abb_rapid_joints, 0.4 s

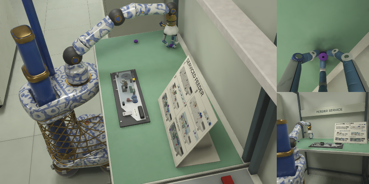R joints 8 54 -18 45 15 83 2, 656 -159 16, 0 0 -100, 92 -39 0, 24, tips 0 -19 147, 18 10 147, -18 10 147. Torso joints 406. Base. Camera -354 -1441 1093, 37 64 -67, 83 -55 -7
MoveAbsJ [8.0,54.3,-18.2,44.8,14.6,82.6,2.1], vmax, fine, tool0;
g_MoveTo 24.0;
Set_thumb [0.0,-19.2,147.0];
Set_index [17.7,10.1,146.8];
Set_middle [-17.7,10.3,146.7];
Set_torso [405.9];
Set_base [0.0,0.0,0.0];

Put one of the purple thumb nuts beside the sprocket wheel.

MoveAbsJ [8.2,54.3,-18.2,43.0,14.5,84.4,2.3], vmax, fine, tool0;
g_MoveTo 5.1;
Set_thumb [0.0,-3.1,138.8];
Set_index [-1.6,-1.2,135.6];
Set_middle [1.6,-1.0,135.5];
Set_base [-0.1,-0.1,0.0];
